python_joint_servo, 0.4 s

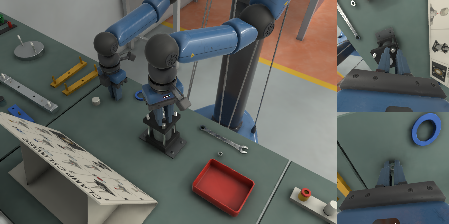R joints 1 9 78 0 -87 0, 490 -221 863, 0 0 -100, 1 100 0, 12. L joints -17 27 77 0 -105 -104, 574 68 1006, 0 0 -100, 86 -50 0, 18. Torso joints 827. Base. Camera 977 389 1599, -54 -41 -74, -59 80 -1
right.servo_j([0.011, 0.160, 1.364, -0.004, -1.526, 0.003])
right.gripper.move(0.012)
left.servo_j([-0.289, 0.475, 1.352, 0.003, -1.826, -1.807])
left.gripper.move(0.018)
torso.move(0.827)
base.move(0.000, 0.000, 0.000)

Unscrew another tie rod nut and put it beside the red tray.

right.servo_j([0.011, 0.161, 1.362, -0.004, -1.525, 0.002])
right.gripper.move(0.000)
left.servo_j([-0.290, 0.470, 1.333, 0.000, -1.795, -1.798])
